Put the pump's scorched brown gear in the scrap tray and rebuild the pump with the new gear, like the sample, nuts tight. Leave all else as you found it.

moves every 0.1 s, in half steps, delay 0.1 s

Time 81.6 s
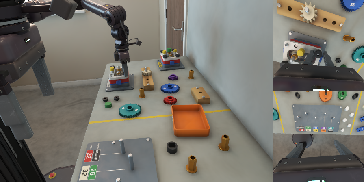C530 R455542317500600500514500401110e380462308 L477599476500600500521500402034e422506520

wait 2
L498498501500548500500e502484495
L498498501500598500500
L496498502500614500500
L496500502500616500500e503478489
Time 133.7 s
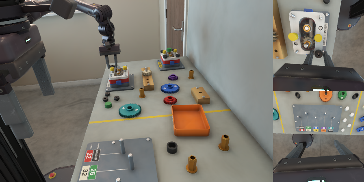C530 R455542318500600500514500401110e380463308 L456598503500600499406500534034e397503539

L498498501500618500500e508484494
L498500501500616500500
L498498501500616500500
L497498499500618500500e504486495
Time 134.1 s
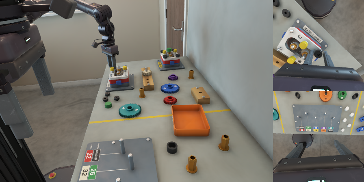C530 R455542318500600500514500401110e380462308 L456598504499600500468500595034e398501538

L497498499499618498500
L498498501499618498500e502502499
L498500501500618500500
L498500501500618500500
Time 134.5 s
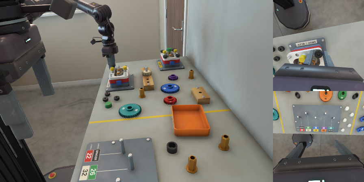C530 R455542318500600500514500401110e380462308 L456598503500600500555500584034e398499538

L498500501500616500500e504500498
L497498499500616500500
L497498499500618500500
L498498501500610500483
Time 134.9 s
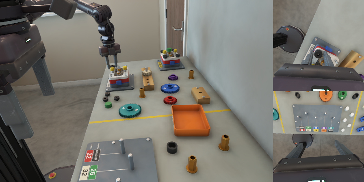C530 R455542318500600500514500401110e380462308 L456598503500600501598500521034e398499538

L498498501500568500500
hold
L498500501500504500500
hold
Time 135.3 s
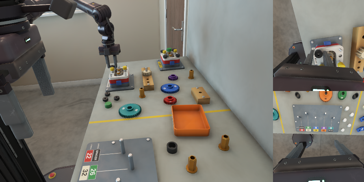C530 R455542318500600500514500401110e380462308 L456598503500600501598500480026e398498537

hold
L498500501500490500500
L498500501500448500500
L498498501500406500490
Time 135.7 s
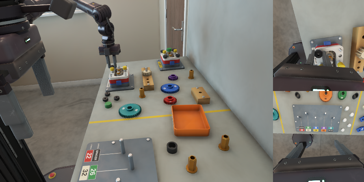C530 R455542318500600500514500401110e380462308 L456598503500600501599500487025e398499538

L498498501500388500500e503508501
L498498501500384500500
L498498501500382500500
L498498501500382500500
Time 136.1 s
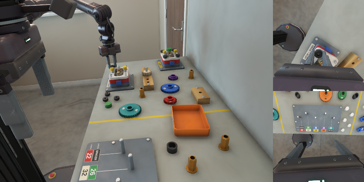C530 R455542317500600500514500401110e380462308 L456598503499600500575500566025e398502539

L498498501502382499500e501508502
L498498501502382499500
L498496501500382500500
L498496501500382500500e499508503
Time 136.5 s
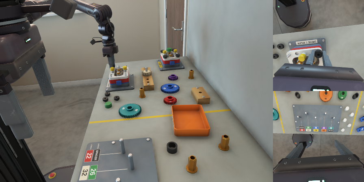C530 R455542318500600500514500401110e380463308 L456598503499600500494500600025e397504539

L498496501502382499500
L498496501502382499500
L498496501500384500500e504502498
L498496501500384500500
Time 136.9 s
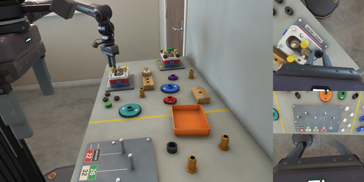C530 R455542318500600500514500401110e380462308 L456598503500600499418500558025e396506540

L498494501500382500500
L498494501500382500500e504496498
L498494501500382500500
L498494501500382500500e504498498
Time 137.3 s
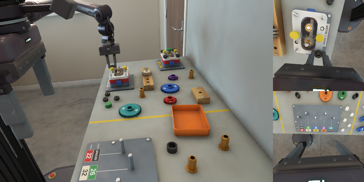C530 R455542318500600500514500401110e380462308 L456598503500600499408500461025e396507540

L498494501500382500500
L498494501500384500500e504496498
L496494502500382500500e506486494
L496492502500382500500
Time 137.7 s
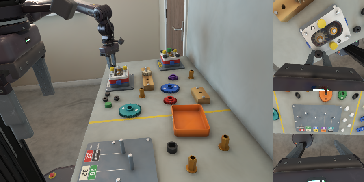C530 R455542318500600500514500401110e380462308 L456598503501600500462500408025e396506540

L497494499500382500500
L497498499500392500500
L498500501500434500500
L498500501500476500500
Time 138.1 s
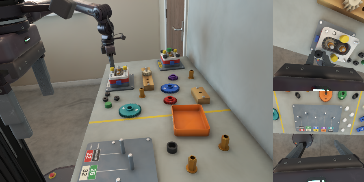C530 R455542318500600500514500401110e380462308 L456597503500600501544500410025e396508540

hold
hold
L497486499e500488500
L498470496500504500500e501476497
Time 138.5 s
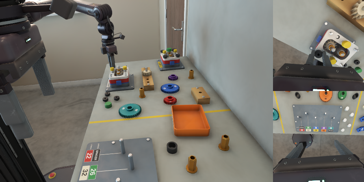C530 R455542318500600500514500401110e380462308 L456597503500600501546500411025e396507540

L502460478500514500500e512468489
L507460453500526500500e527458479
L514474420500546500500e554456460
L522490391500564500500e575466445
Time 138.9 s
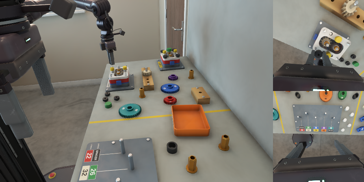C530 R455542318500600500514500401110e380462308 L458589496501600500532500405025e402498536

L523498377500578500500e583476434
L523504377498588501500e581482426
L520532388498592501500e577498423
L516560406499590498500e569520430
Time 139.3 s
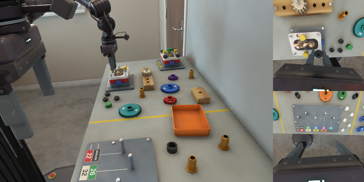C530 R455542317500600500514500401110e380463308 L464590470500600500471500404025e420495520

L508584439499584498500e553538447
L504594469499572498500
L502584490499552498500
L500564500499534498500
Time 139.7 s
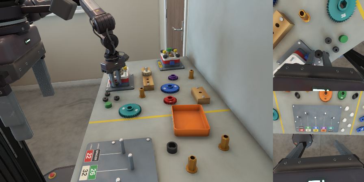C530 R455542317500600500514500401110e380462308 L466609457500600500422500437025e429503510

L498540501500518500500
L496522502500506500511
hold
hold
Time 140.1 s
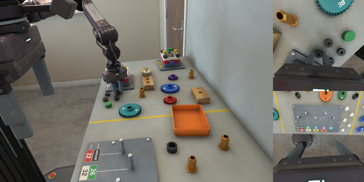C530 R455542317500600500514500401110e380462308 L466616457500600500415500447025e430506509

L499500503
hold
hold
hold
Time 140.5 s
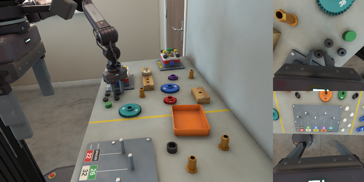C530 R455542317500600500514500401110e380462308 L466617457500600500415500447036e430507509

hold
L496480502500500500514
L496458502500500500533
L499442503500506500500e491466505
L498434508500512500524e486456507
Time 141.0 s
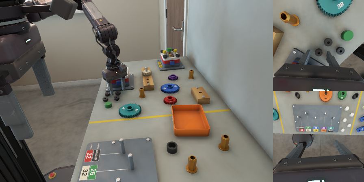C530 R455542317500600500514500401110e380462308 L466611457500600500415500447069e429502510

L498418522500522500500e474446518
L497406542500532500524
L499424571500536500500
L500454598500540500508
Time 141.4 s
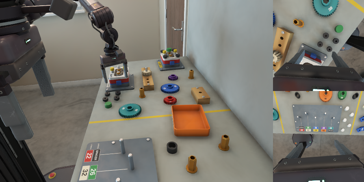C530 R455542317500600500514500401110e380462308 L466592464501600500406501465107e420491517

L499480605500538500500e450486547
L500496595500534500500e462502538
L501506574500526500500e474520532
L499514553501518502500
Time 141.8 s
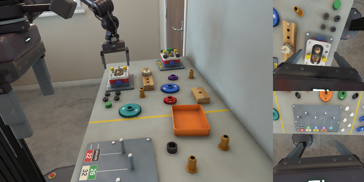C530 R455542318500600500514500401110e380463308 L466589485500600499400500491110e410491527

L497510529
hold
hold
hold
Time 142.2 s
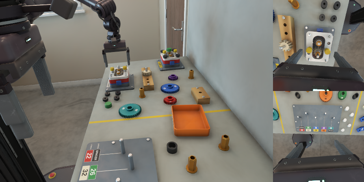C530 R455542318500600500514500401110e380463308 L466591490500600499400500497110e409492528

hold
hold
L500518500
L500536500e511526503
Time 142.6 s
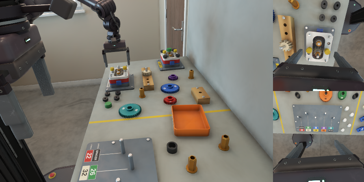C530 R455542317500600500514500401110e380463308 L466593490500600500400500497110e410493528

L498542501e512538505
L499540503
L498532501
L497522499
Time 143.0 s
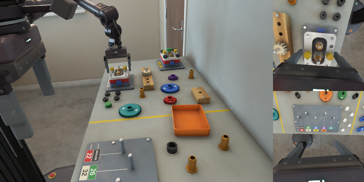C530 R455542318500600500514500401110e380463308 L467601490499600500400499497110e412499529

hold
L496502502
hold
L498500501499500498480
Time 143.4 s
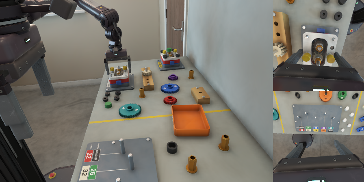C530 R455542317500600500514500401110e380462308 L467602490500600500400500497110e412500529

hold
hold
hold
hold
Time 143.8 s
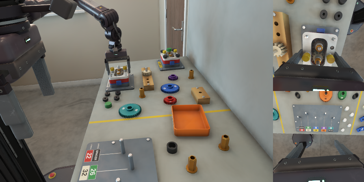C530 R455542318500600500514500401110e380462308 L467603490500600499400500497102e412500529

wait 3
L498488501
L498474501
L498460501
L497452499
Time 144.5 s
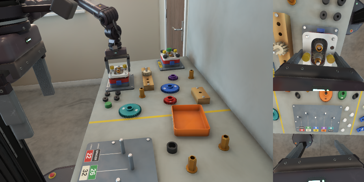C530 R455542318500600500514500401110e380462308 L467598490500600499400500497102e411498530

L497448499
L498450505
L499468532
L500486559e480494513
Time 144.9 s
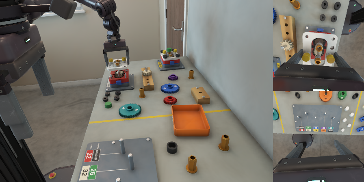C530 R455542317500600500514500401110e380462308 L467589493500600499400500497102e407495531

L500496590e472500519
L502498610e468506521
L500502620e470510520
L501506617e479512516
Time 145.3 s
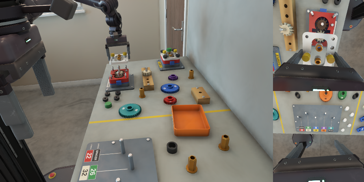C530 R455542318500600500514500401110e380462308 L467589518500600499400500497102e400496536

L500534602e494524510
L500568581e506546508
L500586552e514554504
L499588528e520554499
